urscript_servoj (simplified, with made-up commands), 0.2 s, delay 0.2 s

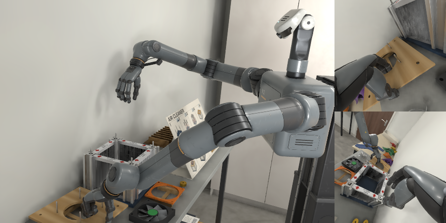R joints 67 68 -44 90 105 -74 -24, 640 -220 351, 0 0 -100, 50 86 -1, 35, tips 17 21 124, 26 73 125, 6 72 125, -15 72 121. L joints 83 51 -118 80 75 -11 37, 689 192 49, 0 0 -100, -87 49 0, 54, tips 16 -12 123, 27 -82 125, 6 -82 125, -13 -40 59. Torso joints 747. Base. Camera 502 1084 697, -1 -96 -29, -100 0 6
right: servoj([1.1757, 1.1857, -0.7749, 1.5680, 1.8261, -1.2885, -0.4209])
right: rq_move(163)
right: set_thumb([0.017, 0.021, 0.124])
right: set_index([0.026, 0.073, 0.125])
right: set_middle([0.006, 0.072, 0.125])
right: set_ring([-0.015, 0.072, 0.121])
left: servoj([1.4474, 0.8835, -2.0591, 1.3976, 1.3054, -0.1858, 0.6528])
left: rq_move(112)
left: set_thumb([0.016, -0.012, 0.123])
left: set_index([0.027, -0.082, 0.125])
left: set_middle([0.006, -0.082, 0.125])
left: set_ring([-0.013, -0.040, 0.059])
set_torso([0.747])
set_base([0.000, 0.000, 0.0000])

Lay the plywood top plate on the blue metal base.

right: servoj([1.1755, 1.1861, -0.7749, 1.5696, 1.8257, -1.2879, -0.4199])
left: servoj([1.6615, 1.0172, -2.0662, 1.5717, 1.5363, -0.3135, 0.5004])
left: rq_move(151)
left: set_thumb([0.020, -0.046, 0.115])
left: set_index([0.026, -0.064, 0.122])
left: set_middle([0.006, -0.064, 0.120])
left: set_ring([-0.013, -0.041, 0.057])
set_base([0.000, 0.000, 0.0002])
